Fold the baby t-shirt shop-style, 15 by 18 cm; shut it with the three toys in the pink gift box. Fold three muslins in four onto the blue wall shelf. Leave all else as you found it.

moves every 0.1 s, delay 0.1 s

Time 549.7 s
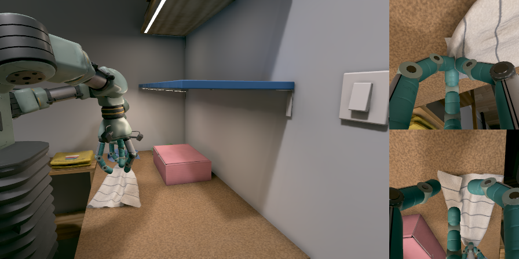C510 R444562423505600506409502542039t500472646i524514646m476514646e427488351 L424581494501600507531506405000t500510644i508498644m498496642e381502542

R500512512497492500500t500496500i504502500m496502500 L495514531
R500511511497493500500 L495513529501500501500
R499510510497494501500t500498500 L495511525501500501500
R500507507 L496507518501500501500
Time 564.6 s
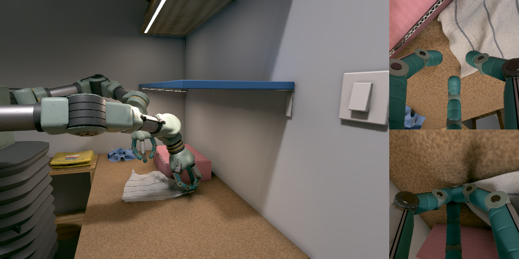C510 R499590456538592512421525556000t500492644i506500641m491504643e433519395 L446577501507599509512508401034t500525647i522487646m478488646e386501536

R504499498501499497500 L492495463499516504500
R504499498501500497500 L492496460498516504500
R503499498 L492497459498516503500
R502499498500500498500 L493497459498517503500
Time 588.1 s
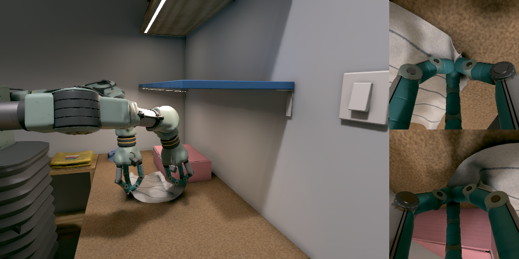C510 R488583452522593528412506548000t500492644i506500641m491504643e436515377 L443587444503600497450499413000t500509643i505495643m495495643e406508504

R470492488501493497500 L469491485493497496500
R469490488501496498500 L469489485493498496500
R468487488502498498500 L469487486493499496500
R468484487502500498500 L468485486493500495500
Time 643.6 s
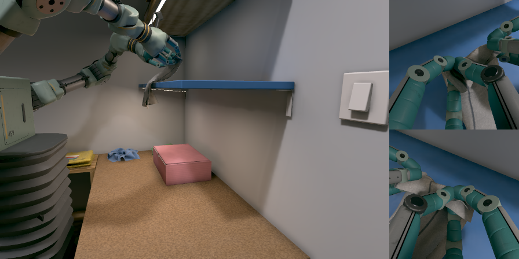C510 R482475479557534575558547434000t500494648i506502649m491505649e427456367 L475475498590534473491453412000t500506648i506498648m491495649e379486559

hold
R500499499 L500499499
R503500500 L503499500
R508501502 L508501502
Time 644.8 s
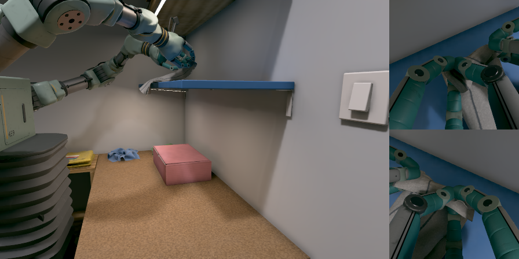C510 R496478483558535574558547433000t500494648i506502649m491505649e432462374 L489478503590534474492453412000t500506648i506498648m491495649e385489556

R520499506501501499500 L519499507500499499500
R520499506501501499500 L520498507499499498500
R519499507502501499500 L520498507
R519499506502501499500 L520499508500499498500
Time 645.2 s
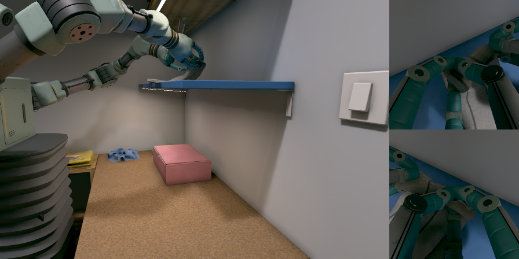C510 R505478487559533574558547433000t500494648i506502649m491505649e436467381 L498478507591533474492452412000t500506648i506498648m491495649e390490552

R519499506502501499500 L519498506500499498500
R519497506502502498500 L519497506500498498500
R519496505 L518495505
R517494504 L517494505500499498500
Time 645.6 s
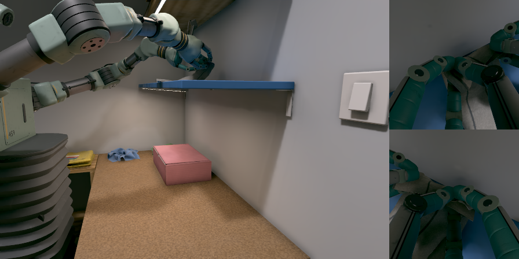C510 R512477489560530574557548433000t500494648i506502649m491505649e437470386 L506478509592531475492453412000t500506648i506498648m491495649e393491550

R514493503501501499500 L514493504500499498500
R510494502 L510493502
R505495501 L506494501
R502497499
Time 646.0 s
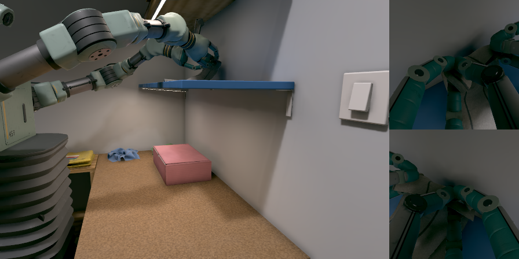C510 R518476491561530573557548433000t500494648i506502649m491505649e439474393 L511476511593529476493452412000t500506648i506498648m491495649e397490546

R499498498
hold
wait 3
R497498497
hold
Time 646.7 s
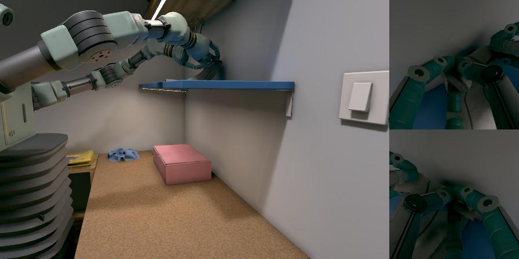C510 R518475491561529573557548433000t500494648i506502649m491505649e439474394 L512475511593529476493453412000t500506648i506498648m491495649e397490545

hold
hold
R496500497 L497499498
R494501496 L495500497
R490502495 L490502496500500501500
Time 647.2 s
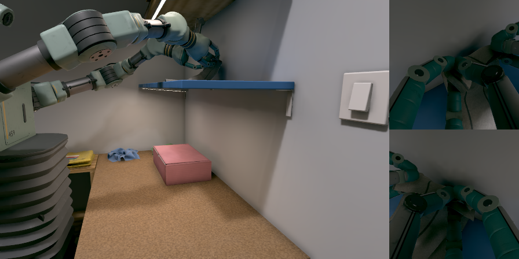C510 R518475491561529573557548433000t500494648i506502649m491505649e439474393 L512475511593529476493453412000t500506648i506498648m491495649e397490545

R486502494499500501500 L486503495
R482503493 L483503494500501502500
R480504492498499502500 L481503493501501502500
R480503491498498502500 L480502492501501503500
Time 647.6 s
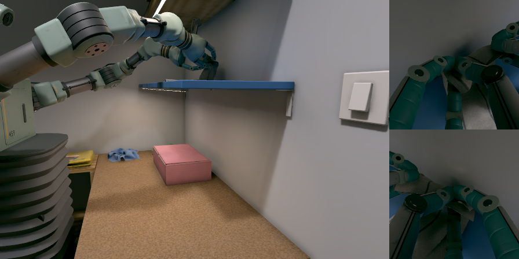C510 R514477490561530573557548433000t500494648i506502649m491505649e438471389 L507477510592531476493452412000t500506648i506498648m491495649e395491548

R479502491497498502500 L479501492501502503500
R479501491497499502500 L479499492501502504500
R479499492497499502500 L479499492501502504500
R479499492496498503500e495491493 L479499493502502504500
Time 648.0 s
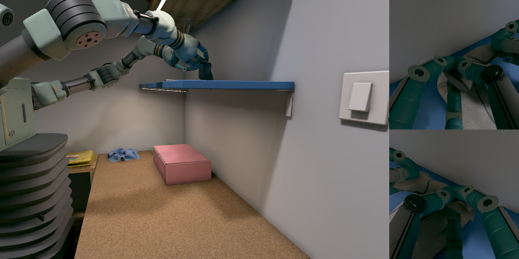C510 R506478487559534573557547432000t500494648i506502649m491505649e436467383 L500478508590534474493453412000t500506648i506498648m491495649e391490551

R479500492496498503500 L480500493502502504500
R479501492496498503500 L480500493502502505500
R480501492496498503500 L480501493501502505500
R480502492496498503500 L480502493501502505500
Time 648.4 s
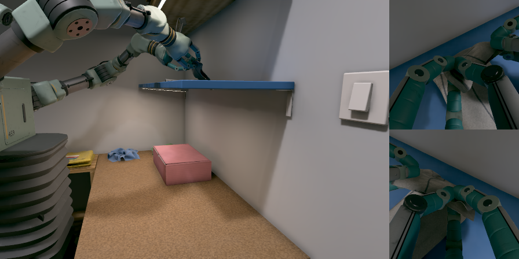C510 R499479485556540573557546431000t500494648i506502649m491505649e433463379 L493479505588540473493454411000t500507648i506498648m491495649e387488553

R480503493496498503500 L480503493502502506500
R480504492495498504500 L480503493502502506500
R480504492495497504500 L480504492502503506500
R480505492495497503500 L480505493502503505500
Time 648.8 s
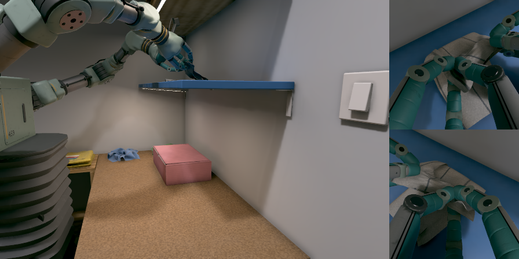C510 R492480483552546572557544430000t500493648i506502649m491505649e432461376 L485480503584547472494456410000t500507648i506498648m491495649e384486555

R481506492495497503500 L481506493502503505500
R481507493495498503500 L481506493502502505500
R482506493495498503500 L482506493502502506500
R483506493496498503500 L483505494502502505500
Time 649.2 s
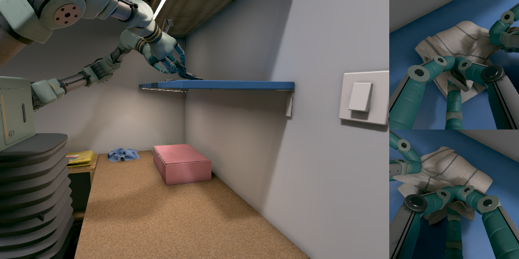C510 R484483480547553570557542430000t500493648i506502649m491505649e430459373 L478483501580553470494458410000t500507648i506498648m491495649e382485556

R485506493497498503500 L485505495502502504500
R489505495497499502500 L489504496502501503500
R493503496 L493502497
L496500498
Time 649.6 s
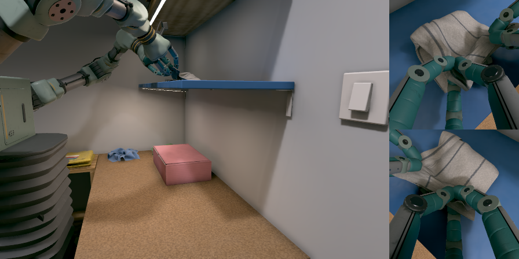C510 R478486478544558569558541429000t500493648i506502649m491505649e429458371 L472486499576558470494460409000t500507648i506498648m491495649e380483557

L498499499500500501500
hold
hold
R500501497 L499501498
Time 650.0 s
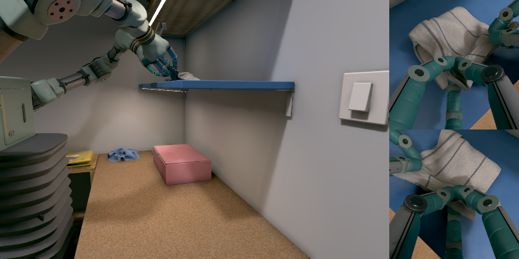C510 R478486478543558568558540429000t500493648i506502649m491505649e429458371 L472486499575559470495460409000t500507648i506498648m491495649e380483557

R500503496500500500500 L499503498
R500505495 L499505498
R501506495 L500505498
R501506496 L500506498
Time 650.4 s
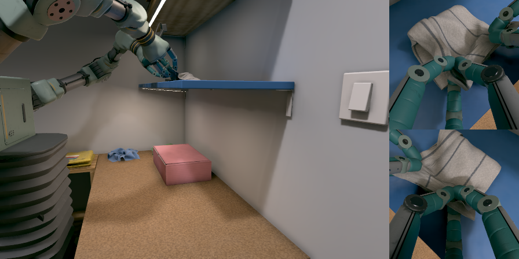C510 R478488478543559569558541429000t500493648i506502649m491505649e429458370 L472488498575559470495459409000t500507648i506498648m491495649e380484557

R502506496 L501506498
R502505496 L501505499
R502505497 L502504500
R502503497 L501503500
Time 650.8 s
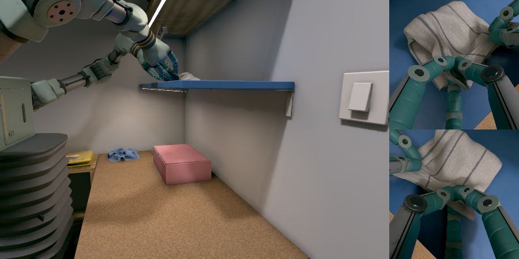C510 R479490477543559569558541429000t500493648i506502649m491505649e430459370 L472490497575559470495460409000t500507648i506498648m491495649e380485557

hold
hold
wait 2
L500498500t500473482i470516474m534520472
L501498500t500480487i477512481m527516480
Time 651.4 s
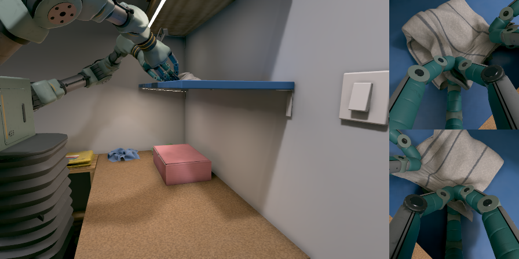C510 R479491477543559569558541429000t500493648i506502649m491505649e430460369 L473491497575559469495459409000t500507648i506498648m491495649e381486557

L502498499t500491494i490504492m514508491
L502497499t500506498i505496498m498499497
Lt500501499i501497500m502500498
L500496499t500509499i509492500m495496498
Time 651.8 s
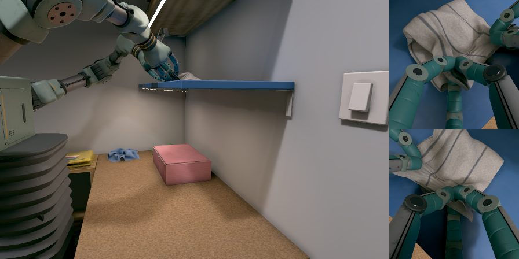C510 R479491477543559569557541429000t500493648i506502649m491505649e430460369 L474491497575559470495460409001t500509647i506499646m491496648e381486557

L499496498t500505500i506494501m497497499
L498496499t500510499i509494500m492495499
L498496499t500503500i504498500m496498500
L497495501t500506500i506497500m494496501
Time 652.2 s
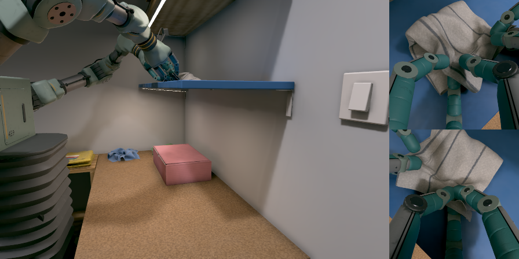C510 R480491476543559568557541429000t500493648i506502649m491505649e430460369 L474490497575559470495460409016t500517647i514491647m487492646e381485557

L495495501m495497501
L493495502t500505500i505498500
L491496503t500504500i503498500m496498500
L487497504i503499500
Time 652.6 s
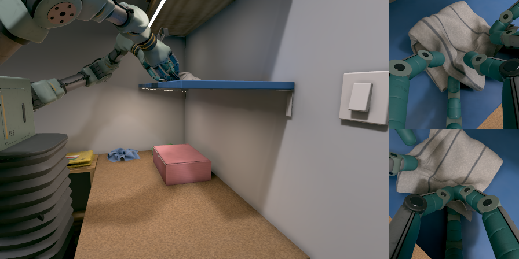C510 R480491476543559568557540429000t500493648i506502649m491505649e430460369 L473489498575559470495460409029t500523646i519489646m481489647e380485557

L484497505t500502500i502499500m498499500
L482497505
L481497504
L482496503500501499500
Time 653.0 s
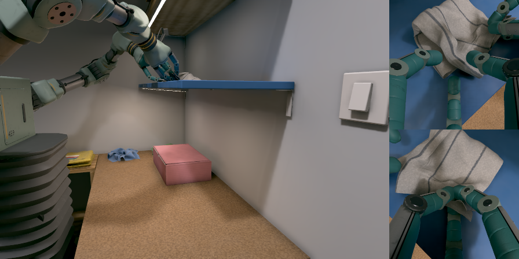C510 R479491476543559568558540429000t500493648i506502649m491505649e430460369 L467488501575559470495460409035t500526646i522487646m478487647e376485560

L483496501
L483496500499502498500
L483495500499502497500
L484495500498502497500
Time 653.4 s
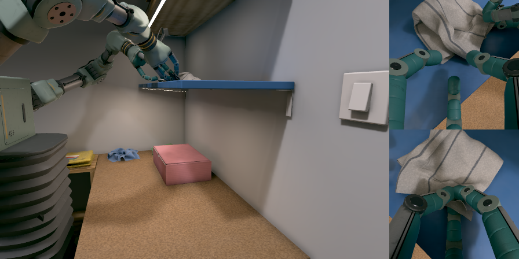C510 R479491476543559568558540429000t500493648i506502649m491505649e430460369 L461487502575558468493459409035t500526646i522487646m478487647e371486563

L486495499499502497500
L490497498499501498500
L493498497499501498500
L497498498
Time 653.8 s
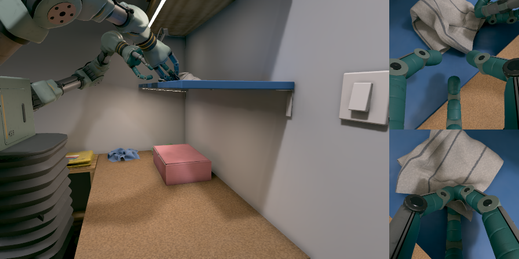C510 R479491477543559568558540429000t500493648i506502649m491505649e430460369 L456486502577554466489458410035t500526646i522487646m478487647e367488565

hold
hold
hold
R498497499 L499499495501498501500
R498495499 L500499491502497503500t500501500i501499500m499499500
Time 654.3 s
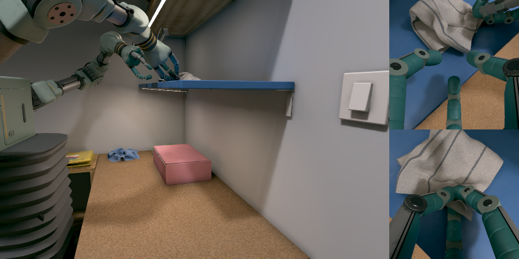C510 R480491477543559568557540429000t500493648i506502649m491505649e430460369 L455486502577553465488457410035t500526646i522487646m478487647e366489566

R498492499 L502500486502495505500
R499490499 L503500484503493506500t500501500m498499500e514480486
R499489500 L504502483503492507500
R499489500 L504502484503492507500t500501500i501500500
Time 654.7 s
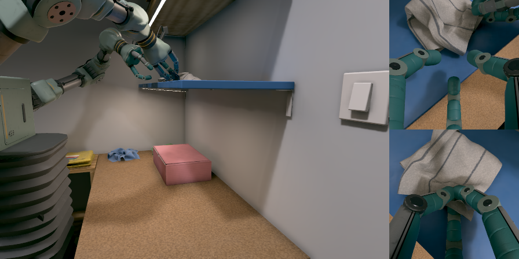C510 R479489477543559568558540429000t500493648i506502649m491505649e430459370 L457487498576559472498460408038t500527646i523487647m477486647e371481561

R498488500 L506504486502492508500
R498488501 L508505487502492507500
R498489501 L508505490502494506500
R499492500 L507503493502495505500
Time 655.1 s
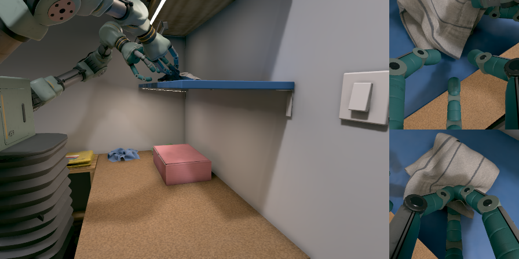C510 R479485477543559568558540429000t500493648i506502649m491505649e429458371 L459489493572566481510462408039t500528646i524487647m476486647e376476556

R499495499 L504501496
hold
R498498499
L498499499
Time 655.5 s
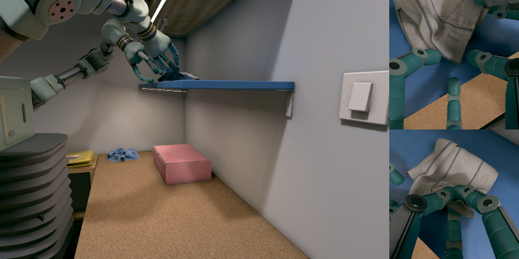C510 R479483478543559568558541429000t500493648i506502649m491505649e429458371 L461490492570570485516464408039t500528646i524487647m476486647e379474552

hold
R499499499
hold
R500499500
hold
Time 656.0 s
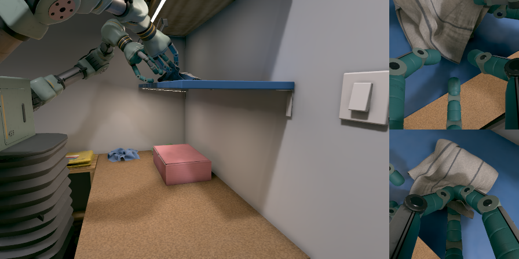C510 R479483478543559568557540429000t500493648i506502649m491505649e429458372 L461490492570570485516464408039t500528646i524487647m476486647e379474552

hold
hold
L500498498i500499500
L501499496500501500500t500501500i501499500m499500500
L503499492500503500500
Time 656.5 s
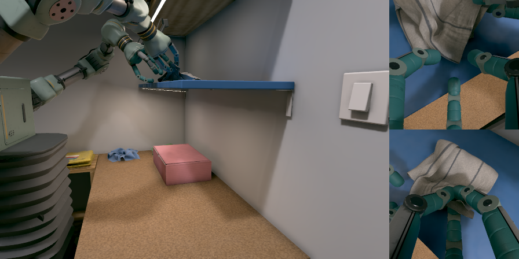C510 R479483478543559568557540429000t500493648i506502649m491505649e429458372 L461490492570570485516464408039t500528646i524486647m476486647e380474552

L504499489500504500500
L506499488500505500500
L508499489500505500500m499499500
R499499499 L509499491500505500500
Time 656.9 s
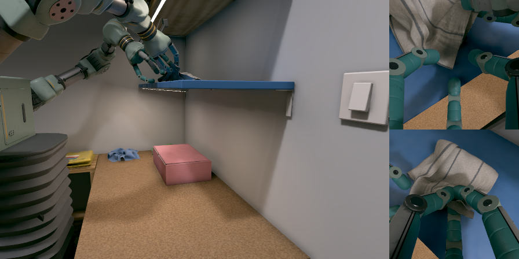C510 R479483478543559568557540429000t500493648i506502649m491505649e429458372 L463490489569570482511464407041t500529647i525486647m475486647e382474551

L509499492500505499500
L510499494500505499500
L511500495500505500500
L513500497500505500500
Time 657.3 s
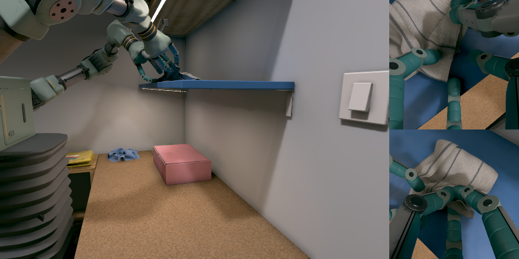C510 R479483478543559568557540429000t500493648i506502649m491505649e429458372 L467490486568569477505464407042t500529647i525486647m475486647e385475549

L513500498500504500500t500499500i499501500m501501500
L510500500500503500500m501500500
L506500502m501500500
L502499504t500496499i495503498m505502498
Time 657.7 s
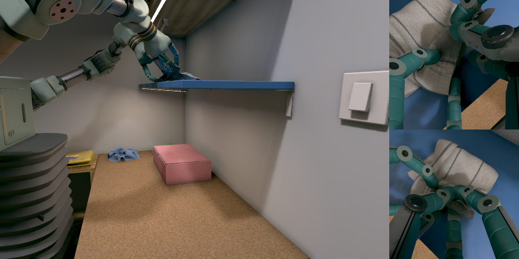C510 R479483478543559568557540429000t500493648i506502649m491505649e429458372 L471490485566570473500464407040t500528646i524486647m476487646e388476547

L499498504t500499500i499500500m501500500
hold
Lm498499501
hold
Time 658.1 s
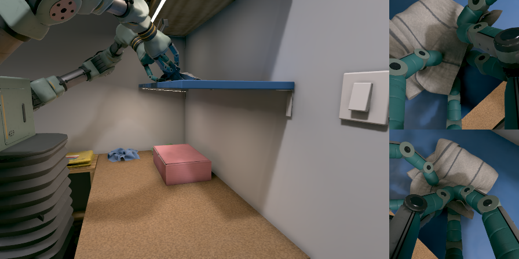C510 R479483478543559568557540429000t500493648i506502649m491505649e429458372 L472490487566570473500464407036t500526646i522487646m478487646e387477548

L499499499i501500500
hold
L499499500
R499499498 L499498501
L500498503
R499498497 L500498505
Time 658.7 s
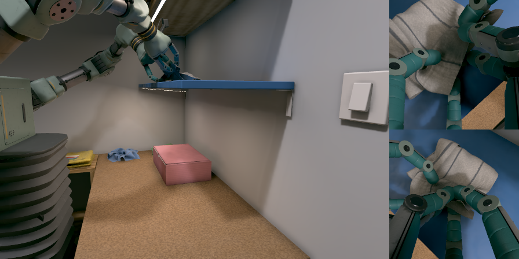C510 R480483478543559568557541429000t500493648i506502649m491505649e429458372 L472490487566570473500464407037t500526646i523487646m477487646e387477548

R499498497 L499498506t500498499i497501499m503502499
R499499497 L498498506t500494498i493504497m507504497
R499501498 L497497505t500488496i485509494m515509494
R499502498 L497497504t500482492i478513488m522513488
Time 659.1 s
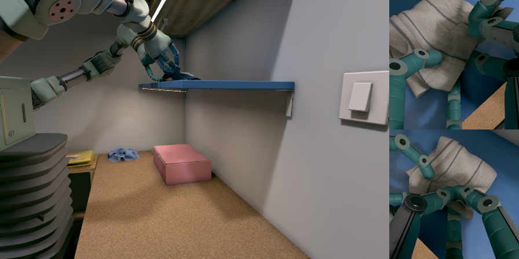C510 R480483477543559568558540429000t500493648i506502649m491505649e429458371 L472490490566570473500464407028t500523645i519489645m481489645e386478549

R499503498 L497498503t500481491i477513486m523513486
R499503498 L497499502t500486494i483509490m516509490
R499503498 L497499501t500489495i484507491m514506492
R499502498 L496499501t500489495i483507491m515506492
